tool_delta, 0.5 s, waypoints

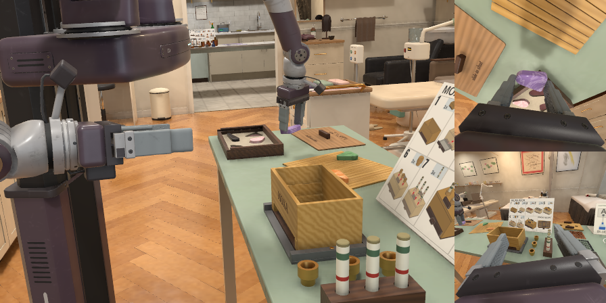R -83 151 624, 92 7 38, 39 -13 -91, 94. L 181 331 1462, -6 98 17, -75 6 -66, 59. Base. Camera 430, -1 27 96, 100 5 0

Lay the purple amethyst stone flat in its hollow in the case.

R500500500 L428531539476481424490 B500500500
